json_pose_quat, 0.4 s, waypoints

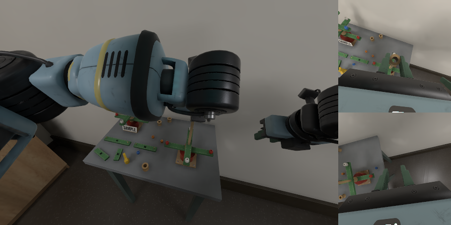R 440 -310 1012, 47 -13 -87, -25 -97 1, 34. L 502 -81 1079, 70 -9 -71, -14 -99 0, 26. Base. Head 0 38. Camera 209 -1 1298, 79 0 -62, 0 -100 0
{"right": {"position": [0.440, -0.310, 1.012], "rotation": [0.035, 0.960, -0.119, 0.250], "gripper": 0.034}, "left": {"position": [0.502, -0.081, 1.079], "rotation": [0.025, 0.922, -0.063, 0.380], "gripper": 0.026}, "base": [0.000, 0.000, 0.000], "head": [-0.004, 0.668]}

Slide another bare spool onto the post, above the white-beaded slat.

{"right": {"position": [0.441, -0.310, 1.012], "rotation": [0.035, 0.961, -0.119, 0.249]}, "left": {"position": [0.498, -0.085, 0.979], "rotation": [0.026, 0.922, -0.063, 0.381], "gripper": 0.000}}
